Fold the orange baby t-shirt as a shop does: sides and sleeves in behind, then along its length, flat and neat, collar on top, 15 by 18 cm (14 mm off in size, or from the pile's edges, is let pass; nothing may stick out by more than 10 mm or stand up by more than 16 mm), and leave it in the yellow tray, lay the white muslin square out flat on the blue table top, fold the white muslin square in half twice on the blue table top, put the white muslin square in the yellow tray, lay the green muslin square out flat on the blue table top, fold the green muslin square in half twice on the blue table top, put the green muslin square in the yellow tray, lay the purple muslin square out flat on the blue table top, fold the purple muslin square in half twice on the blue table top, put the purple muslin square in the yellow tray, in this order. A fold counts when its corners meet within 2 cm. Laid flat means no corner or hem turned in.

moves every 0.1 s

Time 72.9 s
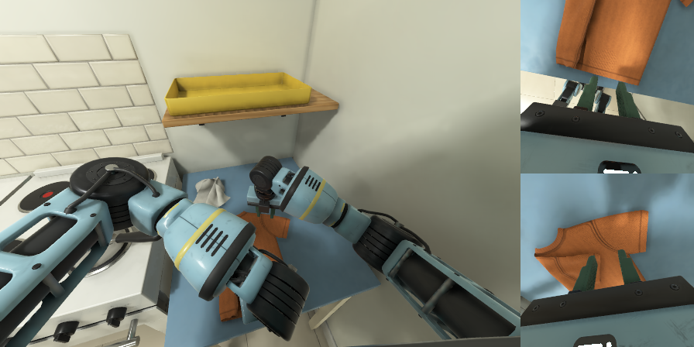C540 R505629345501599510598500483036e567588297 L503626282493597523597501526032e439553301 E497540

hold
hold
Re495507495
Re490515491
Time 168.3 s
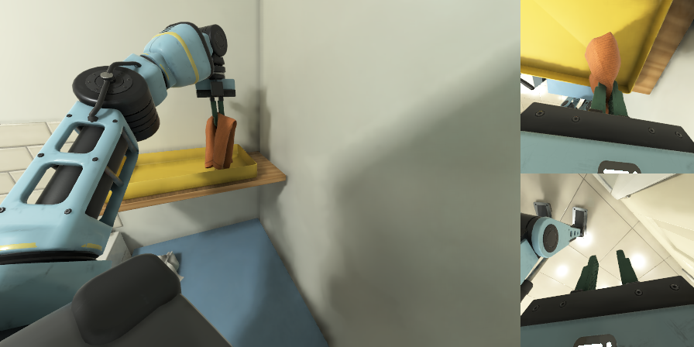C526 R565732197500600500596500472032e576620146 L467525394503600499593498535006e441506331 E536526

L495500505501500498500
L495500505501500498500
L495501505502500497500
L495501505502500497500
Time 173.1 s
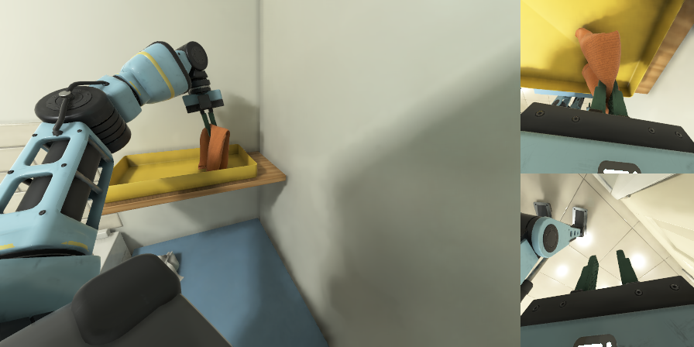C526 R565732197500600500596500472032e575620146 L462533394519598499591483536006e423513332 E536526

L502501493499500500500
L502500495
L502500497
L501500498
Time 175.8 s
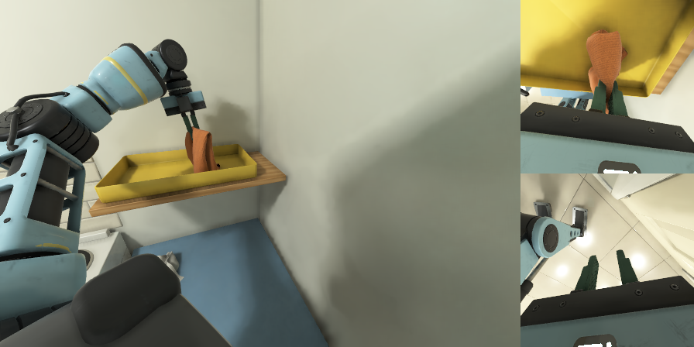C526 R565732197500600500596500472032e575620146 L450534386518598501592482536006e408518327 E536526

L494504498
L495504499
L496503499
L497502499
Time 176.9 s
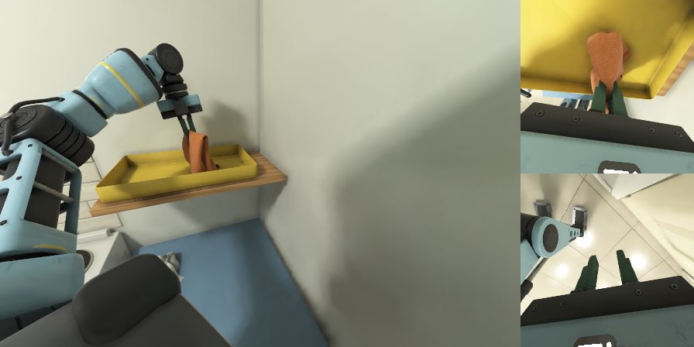C526 R565732197500600500596500472032e575620146 L447537386518598501592483536006e405520326 E536526

L495505499502500499500
L494506499
L493506499501500498500
L493507499502500498500
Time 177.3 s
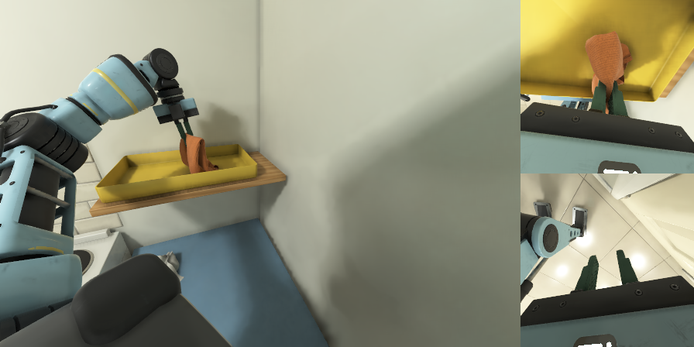C526 R565732197500600500596500472032e575620146 L444539385520598504591480535006e402523325 E536526

L492508498503500497500
L492509498502499497500e487517497
L491509498502499497500
L491510498502500497500
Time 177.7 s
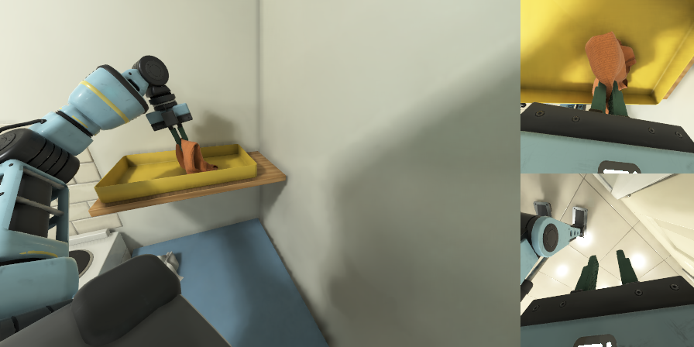C526 R565732196500600500596500472032e575620146 L441542384524597507590475535006e396530324 E536526

L492508498502500496500
L492509498502500496500
L492509498502500496500
L493508499502500496500
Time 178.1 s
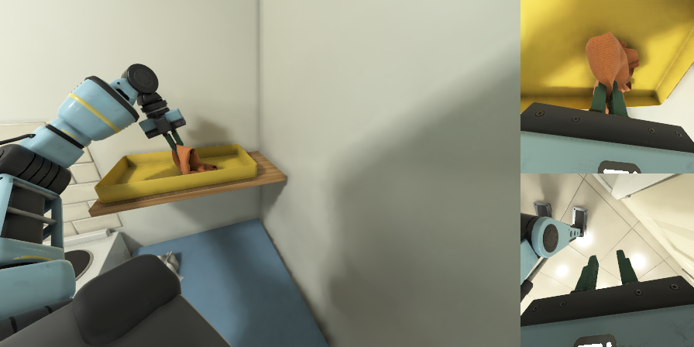C526 R565732196500600500596500472032e575620146 L437547384530595510588468534006e391536321 E536526

L494507499502500497500
L495506499502500497500
L496505499502500497500
L496504499501500497500
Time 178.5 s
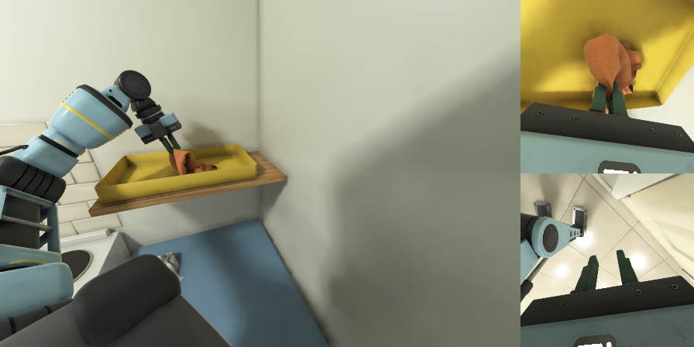C526 R565732196500600500596500472032e575620146 L435549383534593513587463533006e388541319 E536526

hold
hold
hold
hold
L502500501 B499500501
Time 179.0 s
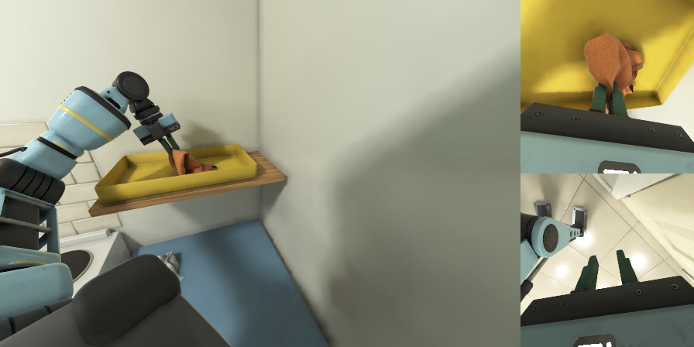C526 R565732196500600500596500472032e575620146 L435549383535593513587463533006e387542319 E536526

L507500505500501500500 B498499504
L513500508500502500500 B496499509
L518500511500503500500 B493499514
L522500514501503500500 B492498517
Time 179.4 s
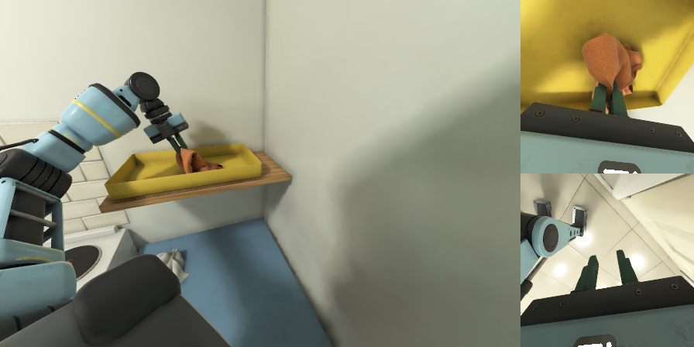C526 R565732196500600500596500472032e575620146 L441550387535593511588463530006e391538322 E536526

L524500515501504499500e518487512 B491498519
L527500516500504500500e521488513 B490498520
L527501516500504500500 B490498519
L524499514501503499500 B492498518
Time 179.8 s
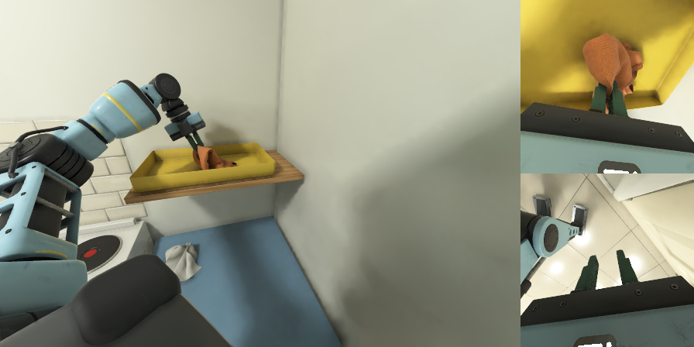C526 R565732197500600500596500472032e575620146 L452550394536593510589463525006e400533328 E536526

L520501511500502500500 B493498515
L515500508500502500500 B495499511
L509500505 B497499506
hold
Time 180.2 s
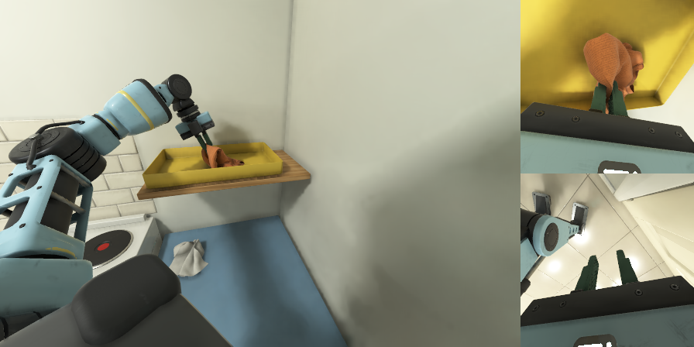C526 R565732197500600500596500472032e576620146 L458550397536593509590463523006e405530330 E536526

hold
hold
hold
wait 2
L499501500500500499500
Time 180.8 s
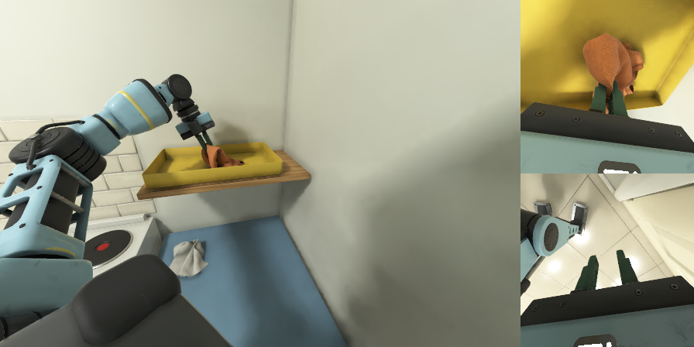C526 R565732197500600500596500472032e576620146 L458550397536593509590463523006e405530330 E536526

L497502500501500498500
L496503500501500496500
L495503499501500495500
L494505499501500495500
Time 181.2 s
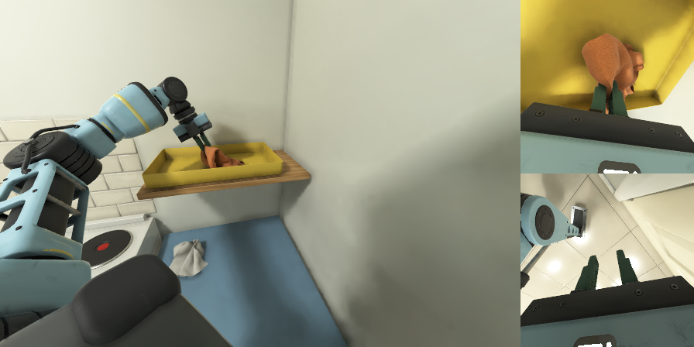C526 R565732197500600500596500472032e576620146 L457551397540591510588459522006e402532329 E536526

L494505500502500495500
L494506500502500494500
L493507499501500494500
L493508499501500494500
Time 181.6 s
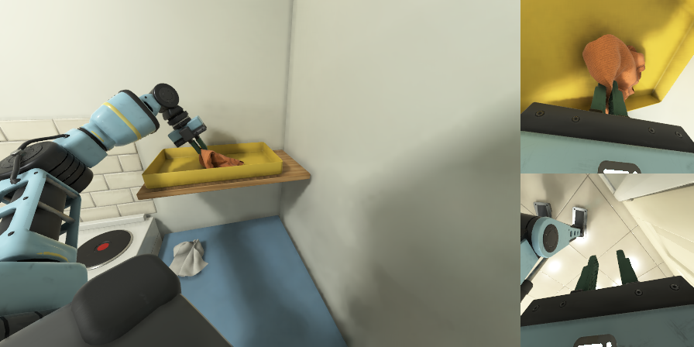C526 R565732197500600500596500472032e575620146 L453553397548587512584451521006e397537327 E536526

L493509499502500493500
L493509499502500493500
L494509499502500494500
L495509500501500494500
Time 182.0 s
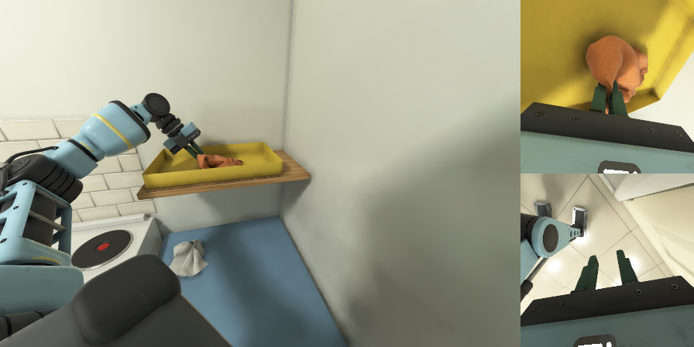C526 R565732197500600500596500472032e576620146 L451557396556582514579443520006e392542323 E536526

L495509499501500494500
L495508499501500495500
L495508500501500496500
L496507500501500497500
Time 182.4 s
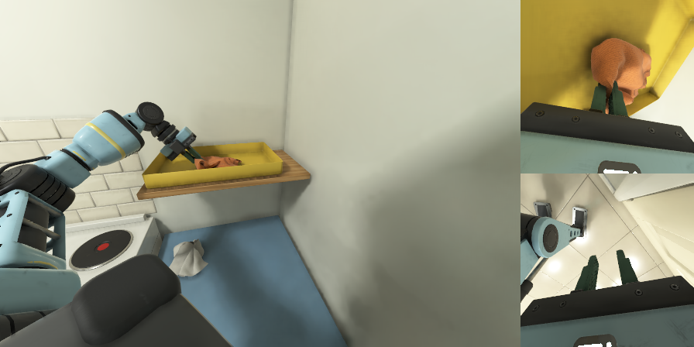C526 R565732197500600500596500472032e576620146 L449561396562577515575437519006e388546321 E536526

L497506500501500497500
hold
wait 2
L499502500
L498501500
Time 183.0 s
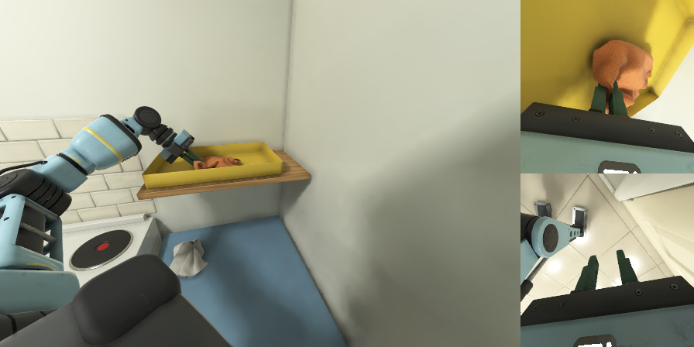C526 R565732197500600500596500472032e575620146 L448562396564575516573434518007e387547320 E536526

L497498500499500502500
L496496499499500504500
L495494499499500504500
L493494499499500504500
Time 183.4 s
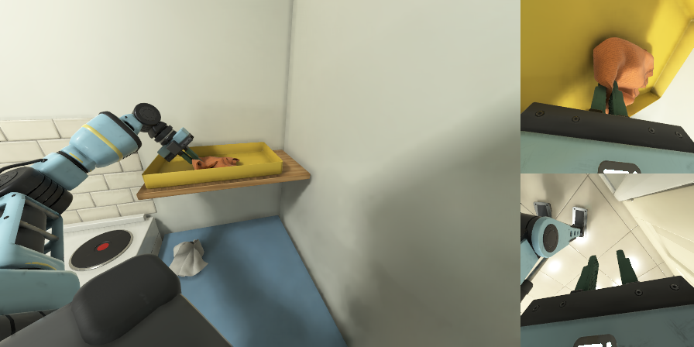C526 R565732197500600500596500472032e575620146 L447560395561578515576437519006e388546320 E536526

L492494499499500504500
L491495498498500505500
L489496498498500505500
L488498498499500504500
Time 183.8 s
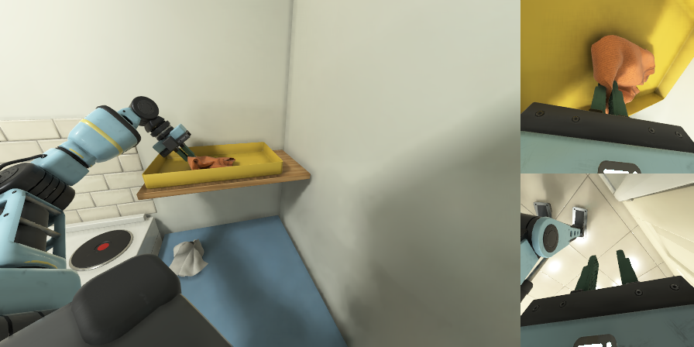C526 R565732197500600500596500472032e575620146 L443558395555582514580443520006e389545321 E536526

L486499498499500504500
L486500497499500504500
L487500497499500504500
L487501497499500503500
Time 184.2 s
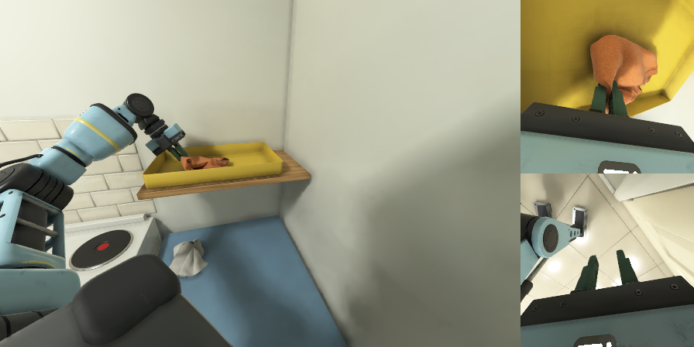C526 R565732197500600500596500472032e576620146 L437558394551585512583448521006e388545321 E536526

L488501498499500503500
L489502498499500503500
L490503498500500503500
L492503498500500503500
